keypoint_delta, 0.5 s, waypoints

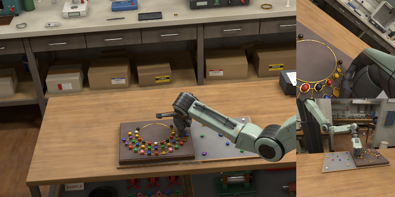R 48 1167 1473, 0 100 0, 4 0 100, 0, tips 22 47 129, 25 64 131, 8 53 90, -14 49 80. Camera 1216, -4 56 83, 100 7 0

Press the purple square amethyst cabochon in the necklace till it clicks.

R502517499500501499500501499t501509495i502491494m500500495r500500495
